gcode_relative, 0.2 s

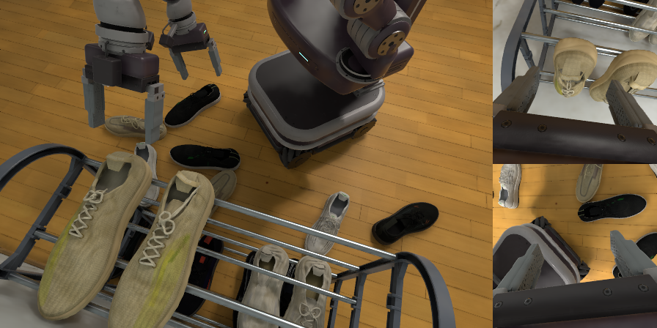R 421 -35 455, -6 36 -93, 81 -53 -25, 94. L 636 222 665, 42 43 -80, -70 71 1, 94. Camera 574 552 1063, -20 -40 -90, -89 45 0

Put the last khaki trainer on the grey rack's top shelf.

T2 G91 G1 X-11.0 Y-9.7 Z19.4
